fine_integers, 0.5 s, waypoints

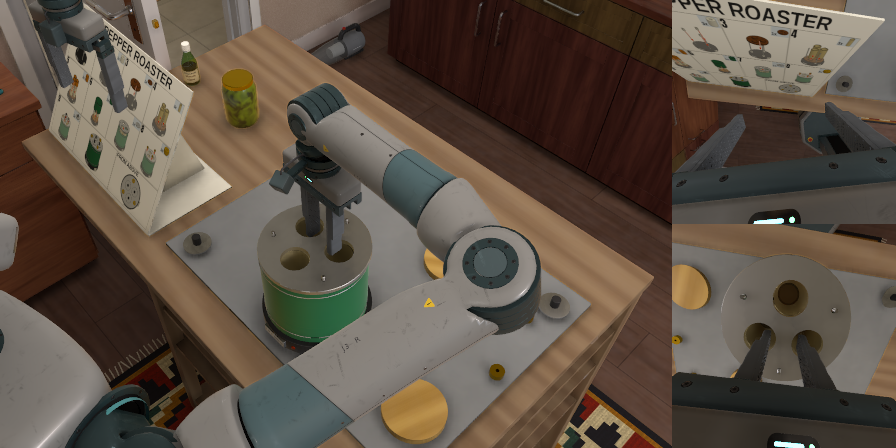R 540 -145 204, 0 0 -100, 26 97 0, 42. L 542 359 298, 0 0 -100, 0 -100 0, 128. Base. Camera -57 -558 1056, 56 36 -75, 54 -84 -1
54028,-14530,20442,4118,31107,-28,4163,54240,35943,29770,31406,9,-22,12800,0,0,0

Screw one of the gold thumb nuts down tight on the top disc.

54230,-15685,23094,4121,31119,-20,4163,54267,35933,29764,31411,9,-18,12800,0,2,4
